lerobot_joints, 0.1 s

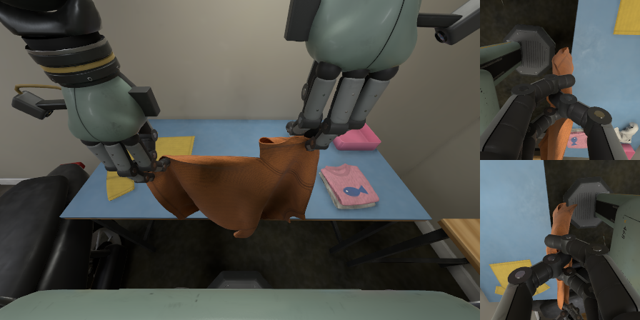R joints 170 26 -110 116 -75 72 -3, 306 -95 465, 0 1 -100, -100 0 0, 0, tips 0 5 139, 23 -8 140, 0 17 150, -23 -9 140. L joints 163 39 -107 131 -75 61 2, 306 155 390, 1 0 -100, 100 1 1, 0, tips 0 -5 140, 23 8 140, 0 -17 150, -23 7 141. Torso joints 658. Base. Head 0 49. Camera 131 1 603, 66 0 -75, 0 -100 0
{"right_j1.pos": 170.1, "right_j2.pos": 26.0, "right_j3.pos": -109.8, "right_j4.pos": 115.5, "right_j5.pos": -74.9, "right_j6.pos": 71.8, "right_j7.pos": -3.2, "right_grip.pos": 0, "right_thumb_x.pos": 0.0, "right_thumb_y.pos": 5.0, "right_thumb_z.pos": 139.2, "right_index_x.pos": 23.0, "right_index_y.pos": -8.5, "right_index_z.pos": 139.7, "right_middle_x.pos": 0.0, "right_middle_y.pos": 17.3, "right_middle_z.pos": 149.6, "right_ring_x.pos": -23.0, "right_ring_y.pos": -9.0, "right_ring_z.pos": 140.0, "left_j1.pos": 162.8, "left_j2.pos": 38.9, "left_j3.pos": -106.9, "left_j4.pos": 131.1, "left_j5.pos": -75.3, "left_j6.pos": 61.2, "left_j7.pos": 2.3, "left_grip.pos": 0, "left_thumb_x.pos": 0.0, "left_thumb_y.pos": -5.0, "left_thumb_z.pos": 139.5, "left_index_x.pos": 23.0, "left_index_y.pos": 8.3, "left_index_z.pos": 140.4, "left_middle_x.pos": 0.0, "left_middle_y.pos": -16.7, "left_middle_z.pos": 149.7, "left_ring_x.pos": -23.0, "left_ring_y.pos": 7.4, "left_ring_z.pos": 141.1, "t1.pos": 658.5, "forward.pos": 0.0, "left.pos": 0.0, "turn_left.pos": 0.0, "pan.pos": 0.1, "tilt.pos": 48.7}

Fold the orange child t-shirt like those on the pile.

{"right_j1.pos": 170.2, "right_j2.pos": 26.0, "right_j3.pos": -109.8, "right_j4.pos": 115.5, "right_j5.pos": -75.0, "right_j6.pos": 71.8, "right_j7.pos": -3.2, "right_grip.pos": 0, "right_thumb_x.pos": 0.0, "right_thumb_y.pos": 18.4, "right_thumb_z.pos": 129.4, "right_index_x.pos": 23.0, "right_index_y.pos": -8.8, "right_index_z.pos": 139.5, "right_middle_x.pos": 0.0, "right_middle_y.pos": -9.7, "right_middle_z.pos": 138.5, "right_ring_x.pos": -23.0, "right_ring_y.pos": -9.2, "right_ring_z.pos": 139.8, "left_j1.pos": 162.8, "left_j2.pos": 38.9, "left_j3.pos": -106.9, "left_j4.pos": 131.1, "left_j5.pos": -75.3, "left_j6.pos": 61.2, "left_j7.pos": 2.3, "left_grip.pos": 0, "left_thumb_x.pos": 0.0, "left_thumb_y.pos": -18.7, "left_thumb_z.pos": 129.5, "left_index_x.pos": 23.0, "left_index_y.pos": 7.5, "left_index_z.pos": 140.5, "left_middle_x.pos": 0.0, "left_middle_y.pos": 9.9, "left_middle_z.pos": 138.9, "left_ring_x.pos": -23.0, "left_ring_y.pos": 8.9, "left_ring_z.pos": 140.2, "t1.pos": 658.5, "forward.pos": 0.1, "left.pos": 0.0, "turn_left.pos": 0.0, "pan.pos": 0.3, "tilt.pos": 48.7}
